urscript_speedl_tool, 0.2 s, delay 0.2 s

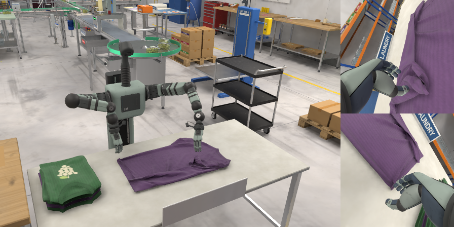R -310 1049 1666, -16 95 26, 49 31 -82, 34, tips 13 16 104, 17 62 105, 3 63 105, -10 63 103. L 195 1024 1644, 13 99 -10, 22 7 97, 36, tips 13 -15 105, 18 -64 105, 4 -63 105, -11 -64 102. Base. Camera 1925, 1 43 90, 100 -2 0

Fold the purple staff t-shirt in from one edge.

speedl(in_tool([0.000, 0.000, 0.000, 0.00, 0.00, 0.00]), a=5) # right
rq_move(146) # right
set_thumb([0.000, 0.000, 0.000]) # right
set_index([0.000, 0.000, 0.000]) # right
set_middle([0.000, 0.000, 0.000]) # right
set_ring([0.000, 0.000, 0.000]) # right
speedl(in_tool([-0.016, -0.044, 0.147, 0.17, -0.04, 0.22]), a=5) # left
rq_move(141) # left
set_thumb([0.000, 0.000, 0.000]) # left
set_index([0.000, 0.000, 0.000]) # left
set_middle([0.000, 0.000, 0.000]) # left
set_ring([0.000, 0.000, 0.000]) # left
set_base([0.000, 0.000, 0.00])
